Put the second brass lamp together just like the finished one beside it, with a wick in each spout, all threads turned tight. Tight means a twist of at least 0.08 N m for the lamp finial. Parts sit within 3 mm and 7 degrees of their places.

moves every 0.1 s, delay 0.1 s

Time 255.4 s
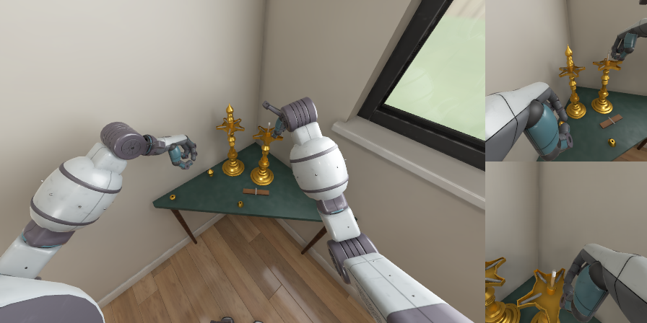C548 R536619400473594522552495585000t524547632i528567635m509556578e581638282 L450626361537593493482500402000t524454633i527429635m509445593e362622254 E506548

R500501500t501507497i501495498
hold
hold
hold
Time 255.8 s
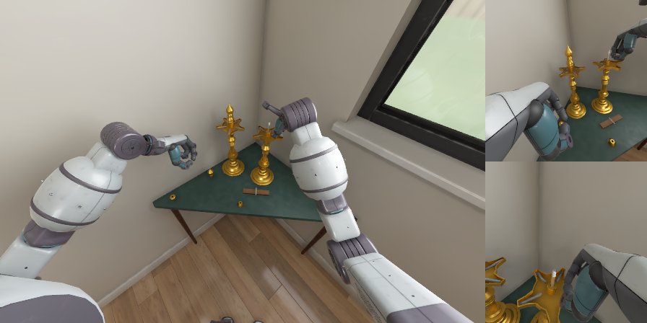C548 R536619400473594522552495585000t525548633i528567636m509556578e581638282 L450626361537593493482500402000t524454633i527429635m509445593e362621254 E506548

R498504499
R497508499
R498509499
R500507500
R502504499
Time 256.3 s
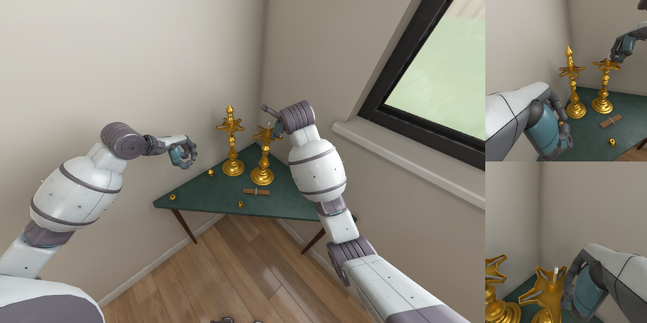C548 R535622399473594522552495585000t525548633i528567636m509556578e580639281 L450626361537593493482500402000t524454633i527429635m509445593e362622254 E506548

R503502498t500505497i500496498
R503500499t500502499i500499499
Rt500499500i500501500
hold
